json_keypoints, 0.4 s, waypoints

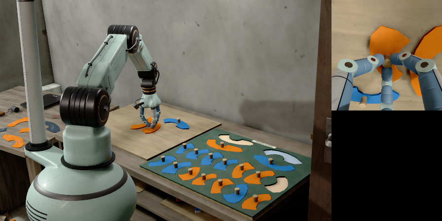R 540 329 37, 1 0 -100, 45 89 0, 12, tips 0 -13 146, 13 7 146, -12 7 146. Base. Camera -707 -1081 817, 64 68 -36, 71 -70 -6
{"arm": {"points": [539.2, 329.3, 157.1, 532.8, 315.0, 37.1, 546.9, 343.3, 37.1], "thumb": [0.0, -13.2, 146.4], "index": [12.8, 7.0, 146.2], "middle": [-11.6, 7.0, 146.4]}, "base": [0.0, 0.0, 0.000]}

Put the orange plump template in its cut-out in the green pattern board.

{"arm": {"points": [538.7, 324.0, 178.1, 534.9, 314.9, 58.1, 543.8, 332.8, 58.1], "thumb": [0.0, -3.6, 141.4], "index": [0.9, 0.5, 139.3], "middle": [1.0, -0.1, 138.8]}, "base": [0.0, 0.3, 0.000]}
